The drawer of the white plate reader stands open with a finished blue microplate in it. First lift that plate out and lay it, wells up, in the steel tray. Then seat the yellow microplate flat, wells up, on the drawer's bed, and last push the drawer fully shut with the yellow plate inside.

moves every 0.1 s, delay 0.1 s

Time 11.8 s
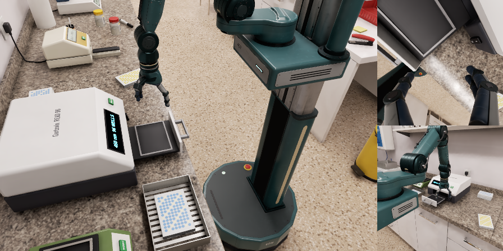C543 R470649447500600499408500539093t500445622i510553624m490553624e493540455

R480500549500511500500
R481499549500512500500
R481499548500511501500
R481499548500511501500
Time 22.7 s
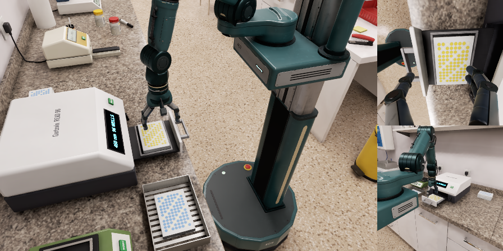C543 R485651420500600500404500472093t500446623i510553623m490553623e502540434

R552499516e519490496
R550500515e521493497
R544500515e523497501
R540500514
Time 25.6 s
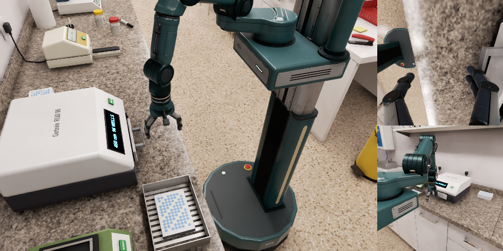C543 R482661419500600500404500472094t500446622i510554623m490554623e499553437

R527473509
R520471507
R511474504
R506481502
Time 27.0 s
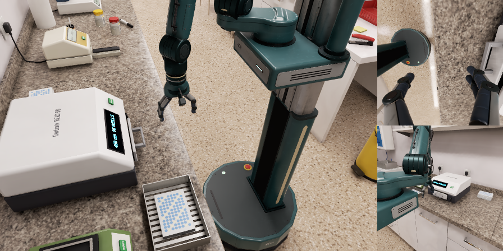C543 R493646422500600500404500472094t500446622i510554623m490554623e509537442

done
